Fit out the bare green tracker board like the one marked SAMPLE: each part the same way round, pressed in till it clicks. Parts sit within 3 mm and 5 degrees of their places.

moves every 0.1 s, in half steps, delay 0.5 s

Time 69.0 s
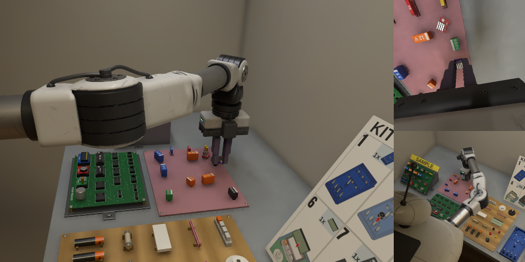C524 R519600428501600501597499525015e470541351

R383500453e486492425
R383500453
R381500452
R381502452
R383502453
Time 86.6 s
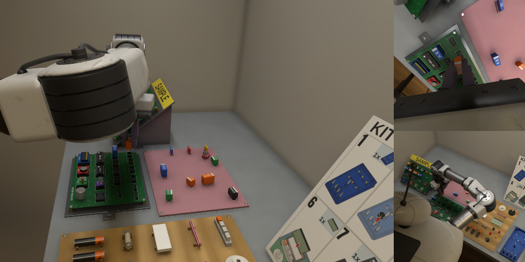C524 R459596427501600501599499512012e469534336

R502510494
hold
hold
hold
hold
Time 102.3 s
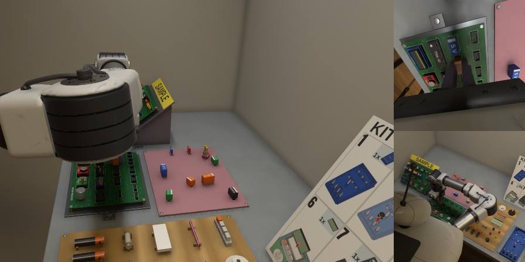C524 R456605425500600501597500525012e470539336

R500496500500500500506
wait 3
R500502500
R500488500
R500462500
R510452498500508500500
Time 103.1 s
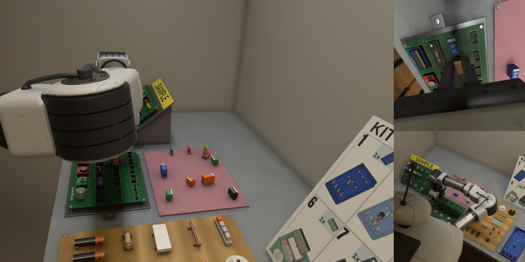C524 R456605425500600501597500525018e470539336

R526468494500518500500
R557488489500538500503
R589498483500560500500
R611498478500576500500
R619498476500582500500
R619500476500582500500
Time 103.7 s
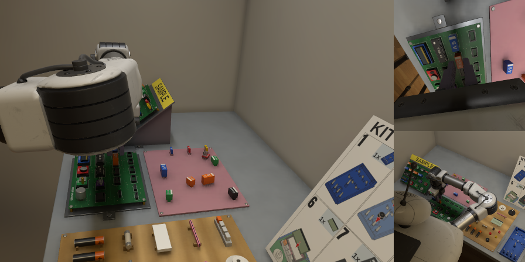C524 R457598425500600501598500522018e469535334

R619502476498582499500
R619504476498580499500
R618508478500580500500
R599518481501570498500
R569530486499548497500
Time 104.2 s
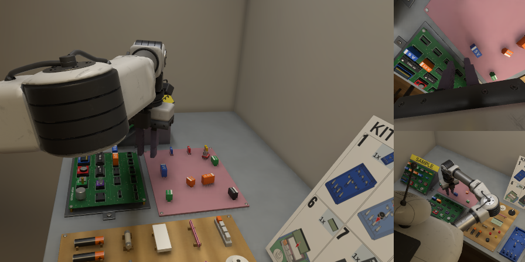C524 R481597420500600501593500464021e468534330

R535530493499526497500
R514518497
hold
hold
hold
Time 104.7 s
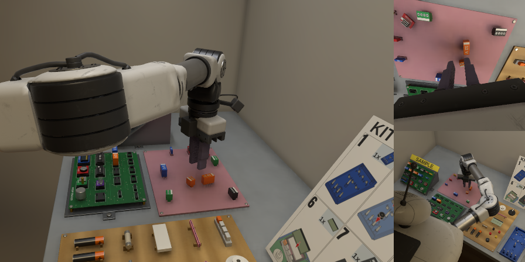C524 R509599414500600501551501414021e469536333

hold
R499510502
R499518502500502500500
R499524502
R499522502
R499518502
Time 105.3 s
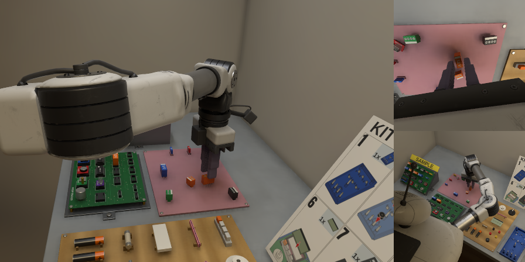C524 R512602413501600500545500411021e469537333

hold
R500504500
hold
R500500500500500500479
R500500500
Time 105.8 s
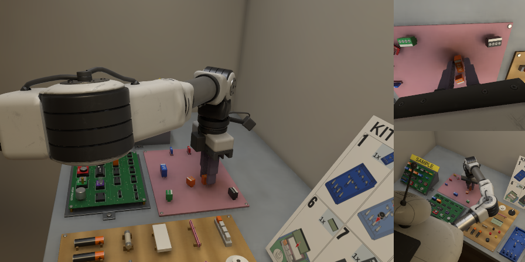C524 R512607413501600500544500410021e469539334

hold
hold
hold
hold
hold
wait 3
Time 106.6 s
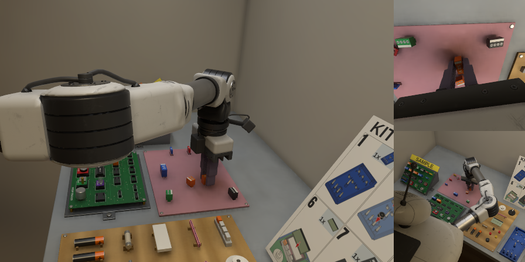C524 R512608413501600500544500410012e469540334

R483470499500488500500
R461442501500472500500
R430434501500448500500
R404450501499430502500e490480467
R391472502499420502500
R389490501499418502500
R387498500500418500500
R386500502500418500500
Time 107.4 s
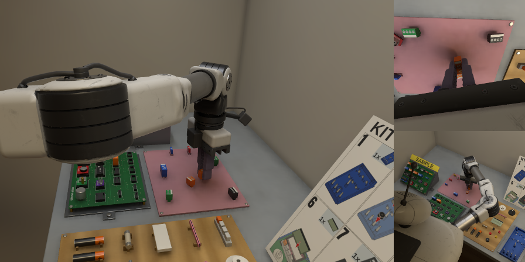C524 R507600413501600501555500417012e468535330

R386502502499418502500
R393504502499420502500
R417506502499440502500
R448510500499462502500
R476524501499482502500
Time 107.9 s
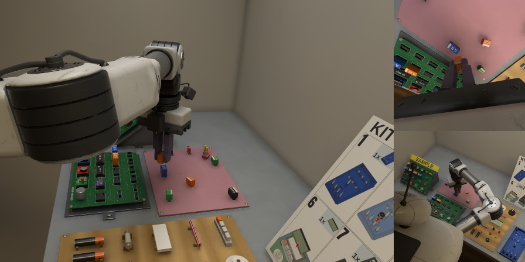C524 R479595414502600501596499472012e466533324

R493538501
R498534504
R500522506
hold
R499504502
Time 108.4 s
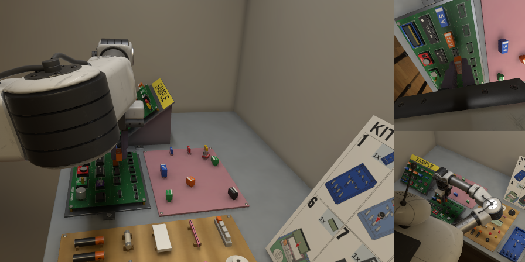C524 R459597415501600500597499524012e467535325

hold
R500500500
hold
hold
R501514498
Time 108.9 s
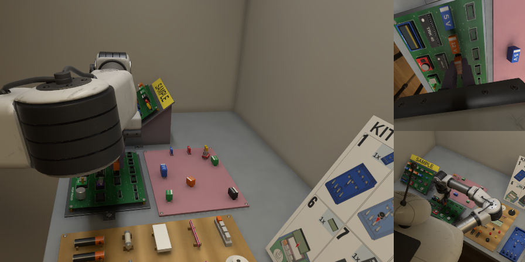C524 R458603415500600500597500525012e468537326

R502526496
R501528498
R500532500
R500530500
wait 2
R500516500
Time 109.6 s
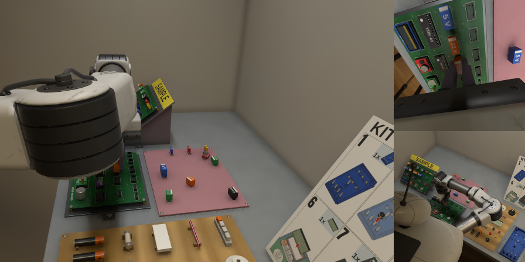C524 R458604415501600501597499525012e468538326

R500508500
R500502500
R500498500
hold
hold
R500496500500500500510
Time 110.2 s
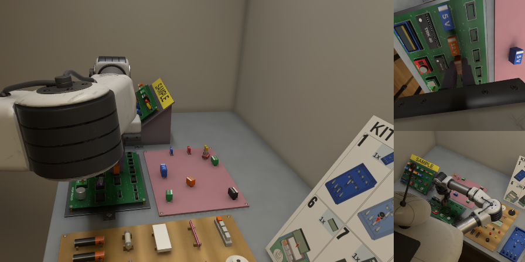C524 R458605415501600501597499525012e468538326

R500496500500500500506
hold
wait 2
R500502500
R500488500
R500462500
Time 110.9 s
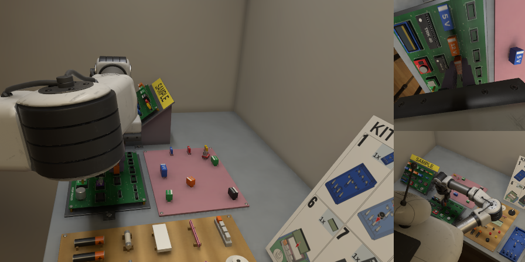C524 R458605415501600500597499525022e468538326

R508452501
R523468503
R549488508500502500503
R577498513
R593502515
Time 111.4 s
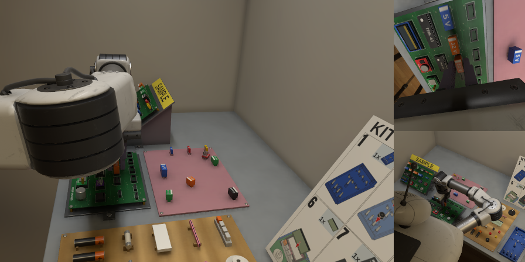C524 R458601415501600500597499525018e467536326

R599508518
R585518514500500500500
R559530510
R531530504
R512516503
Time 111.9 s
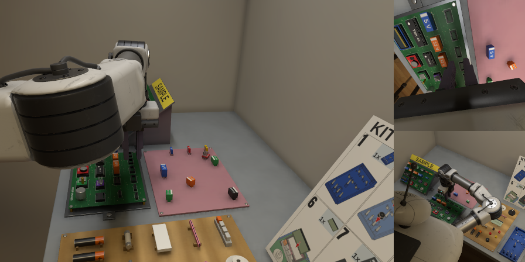C524 R472597418500600500597500524021e468536327

hold
hold
hold
hold
R500510500500504500500
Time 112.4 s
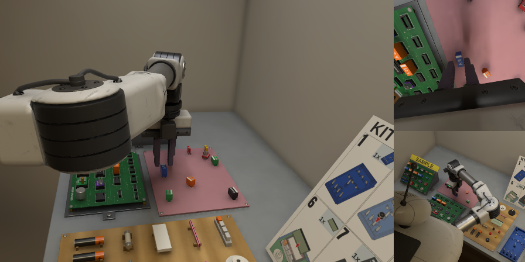C524 R486602420500600500597500524021e469540331

R498520499
R497526501500504500500
R499522502
R500516500
R500510500
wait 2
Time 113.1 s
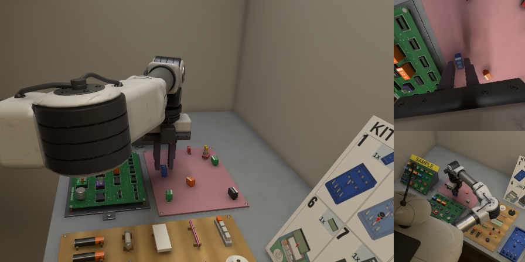C524 R485605420500600500598500522021e469541331

R500500500500500500479
hold
hold
hold
hold
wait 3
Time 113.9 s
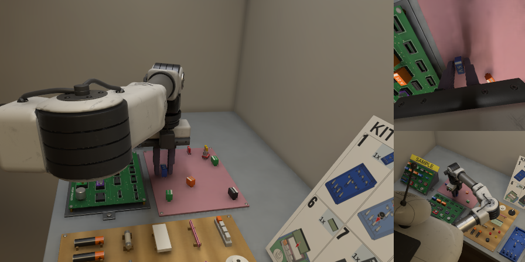C524 R485608420500600500598500522021e469542331

R488470493
R470442483e492474477
R443434470500498500500e488470462
R422450458500496500500
R411474454
R413492455499498502500
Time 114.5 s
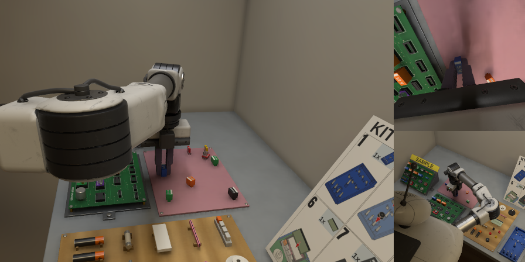C524 R485606419500600500598500522012e469541330

R432508465499498502500
R457516478499498502500
R481526490
R493534497
R499530497
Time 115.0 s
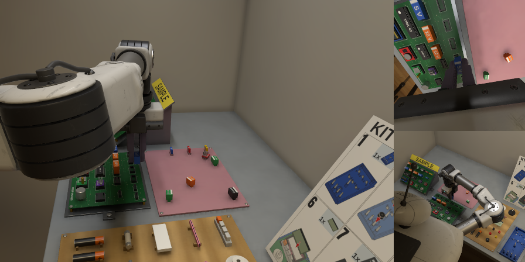C524 R466596410501600501597499524012e465535319

R502520496
R502508494
hold
hold
hold
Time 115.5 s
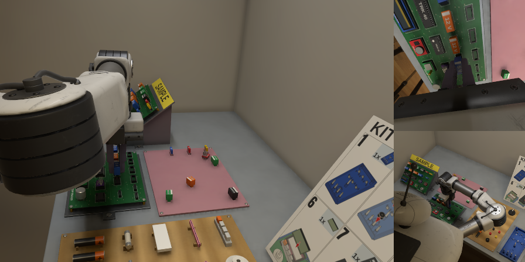C524 R460602407500600500597500525012e465537317

hold
R500514500
R500526500
R500528500
R500530500
R500528500
hold
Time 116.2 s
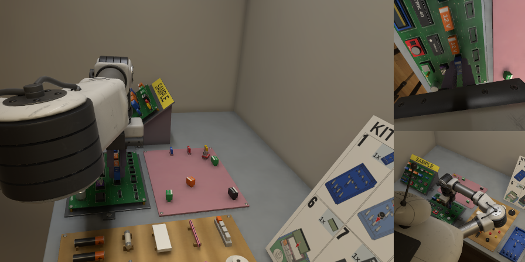C524 R461603406500600500597500525012e465538316

hold
R500518500
R500510500
R500504500
R500498500
